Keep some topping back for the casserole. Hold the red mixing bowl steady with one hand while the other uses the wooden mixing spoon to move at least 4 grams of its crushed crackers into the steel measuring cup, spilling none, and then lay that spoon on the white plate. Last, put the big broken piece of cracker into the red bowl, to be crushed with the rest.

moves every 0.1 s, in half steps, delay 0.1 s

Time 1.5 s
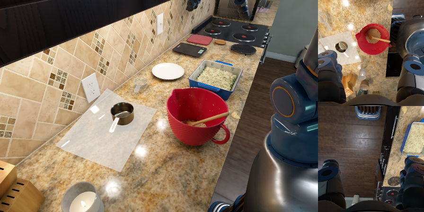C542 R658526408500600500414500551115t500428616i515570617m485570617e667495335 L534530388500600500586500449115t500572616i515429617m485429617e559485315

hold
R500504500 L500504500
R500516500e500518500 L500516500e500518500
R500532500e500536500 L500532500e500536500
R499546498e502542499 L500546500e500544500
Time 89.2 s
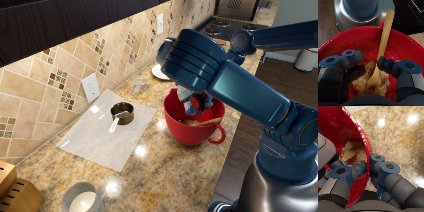C542 R543609396457590496552529580000t500484615i515505618m485506619e616537343 L533609370554563444433491426020t500522608i515479609m485479609e510542331

L502504499
hold
hold
hold
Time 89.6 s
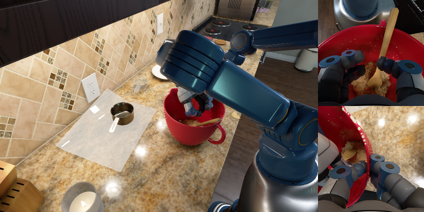C542 R543609396457590496552529580000t500484615i515505618m485506619e616537343 L533609370554563444433491426020t500522608i515479609m485479609e510542331

hold
hold
hold
hold
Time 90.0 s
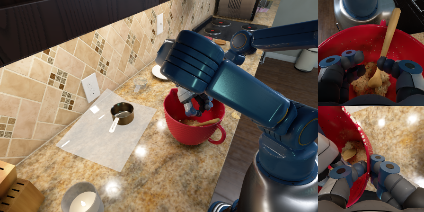C542 R543609396457590496552529580000t500484615i515505618m485506619e616537343 L533609370554563444433491426020t500522608i515479609m485479609e510542330

hold
hold
hold
hold
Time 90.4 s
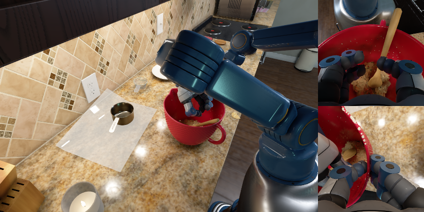C542 R543609396457590496552529580000t500484615i515505618m485506619e616537343 L533609370554563444433491426020t500522608i515479609m485479609e510542330

hold
hold
hold
hold
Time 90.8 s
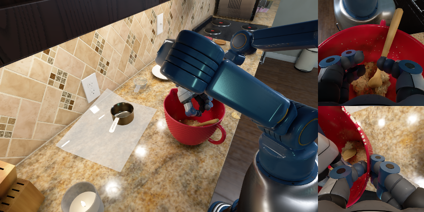C542 R543609396457590496552529580000t500484615i515505618m485506619e616537343 L533609370554563444433491426020t500522608i515479609m485479609e510542330

hold
hold
hold
hold
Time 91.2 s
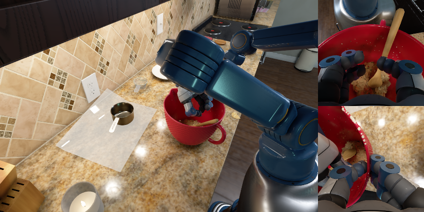C542 R543609396457590496552529580000t500484615i515505618m485506619e615537343 L533609370554563444433491426020t500522608i515479609m485479609e510542330

hold
hold
hold
hold
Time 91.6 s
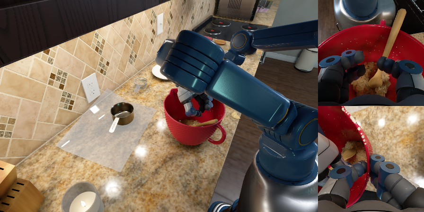C542 R543609396457590496552529580000t500484615i515505618m485506619e615537343 L533609370554563444433491426020t500522608i515479609m485479609e510542330

hold
hold
hold
hold
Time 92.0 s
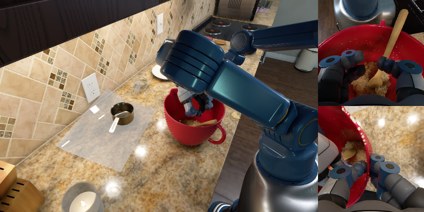C542 R543609396457590496552529580000t500484615i515505618m485506619e615537343 L533609370554563444433491426020t500522608i515479609m485479609e510542330

hold
hold
hold
Ri499494497m500497499
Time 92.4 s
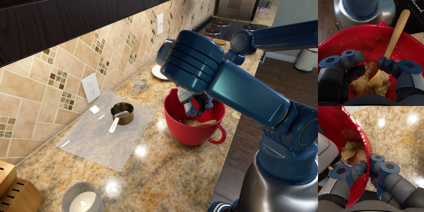C542 R543609396457590496552529580000t500484615i515505618m485506619e615537343 L533609370554563444433491426020t500522608i515479609m485479609e510542330

hold
hold
hold
hold
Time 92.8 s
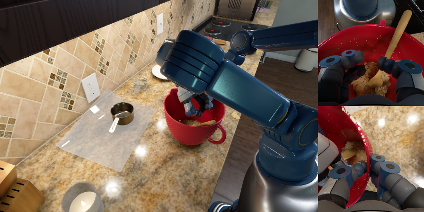C542 R543609396457590496552529580000t500484615i515505618m485507619e615537343 L533609370554563444433491426020t500522608i515479609m485479609e510542330

hold
hold
hold
hold
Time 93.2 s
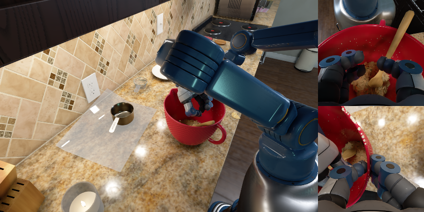C542 R543609396457590496552529580000t500484615i515505618m485507619e616537343 L533609370554563444433491426020t500522608i515479609m485479609e510542330

hold
hold
hold
hold
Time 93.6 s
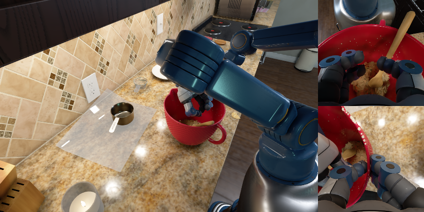C542 R543609396457590496552529580000t500484615i515505618m485507619e616537343 L533609370554563444433491426020t500522608i515479609m485479609e510542330

Rt500508495i500495497
Rt500503498i500498499m500499499
Rt500499500i500501500m500501500
Rt500499500m500503498
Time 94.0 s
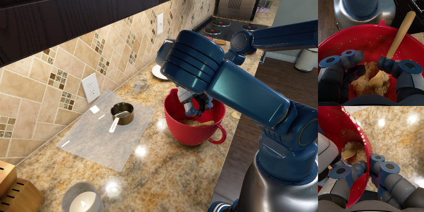C542 R543609396457590496552529580000t500483615i515505618m485507619e616537343 L533609370554563444433491426020t500522608i515479609m485479609e510542330

Ri500502501m500501497
Rm500503498
Rm500503499
hold
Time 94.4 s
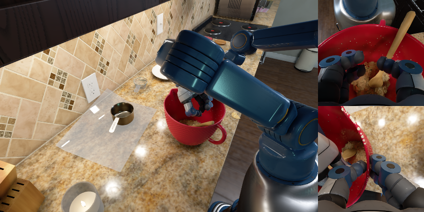C542 R543609396457590496552529580003t500482616i515506619m485508616e616537343 L533609370554563444433491426020t500522608i515479609m485479609e510542330

hold
Rt500501499
hold
R501500502t500499500i500502501m500502501
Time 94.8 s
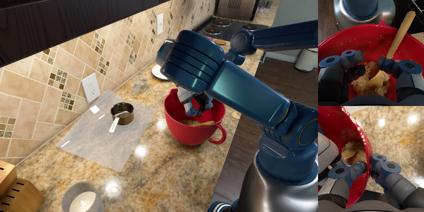C542 R543609396457590496552529580004t500482615i515507619m485510616e616537343 L533609370554563444433491426020t500522608i515479609m485479609e510542330

Rt500502499i499500500m500501500
Rt500504498i500498499m500498499
R500500500
hold
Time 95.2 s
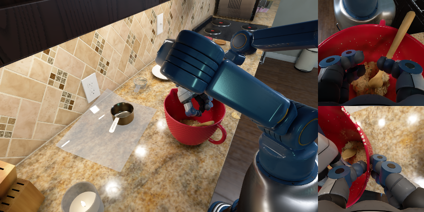C542 R543609396457590496552529580003t500483615i515507619m485510616e616537343 L533609370554563444433491426020t500522608i515479609m485479609e510542330

Ri500498499
hold
hold
hold
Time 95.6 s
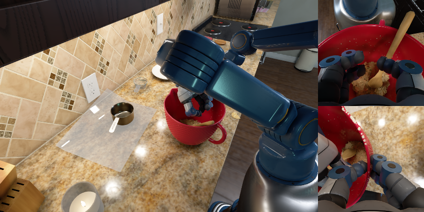C542 R543609396457590496552529580002t500483614i515507619m485509616e616537343 L533609370554563444433491426020t500522608i515479609m485479609e510542330

hold
Rt500502499
hold
hold
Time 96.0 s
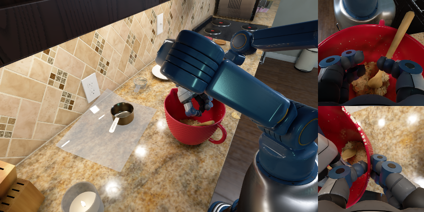C542 R543609396457590496552529580002t500483614i515507619m485509616e616537343 L533609370554563444433491426020t500522608i515479609m485479609e510542330

hold
hold
hold
hold
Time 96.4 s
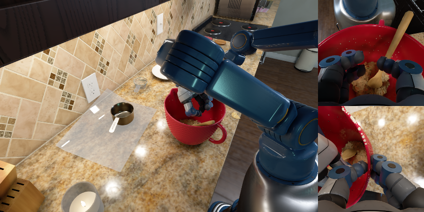C542 R543609396457590496552529580002t500483614i515507619m485509616e616537343 L533609370554563444433491426020t500522608i515479609m485479609e510542330

hold
hold
hold
hold
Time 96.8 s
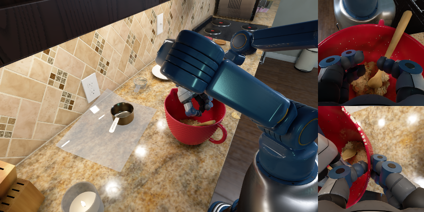C542 R543609396457590496552529580002t500483614i515507619m485509616e616537343 L533609370554563444433491426020t500522608i515479609m485479609e510542330

hold
hold
hold
hold
